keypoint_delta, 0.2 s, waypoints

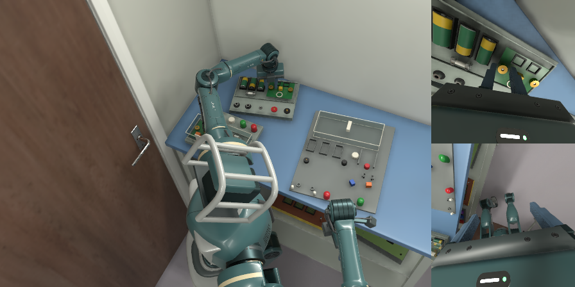R 165 1374 503, 0 100 0, 15 0 -99, 110. L 8 1568 1278, -1 100 1, 100 1 -2, 29. Base. Camera 2477, -13 84 53, 99 15 0

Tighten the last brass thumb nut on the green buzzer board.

R500500500 L500500500485500500515500500 B500500500
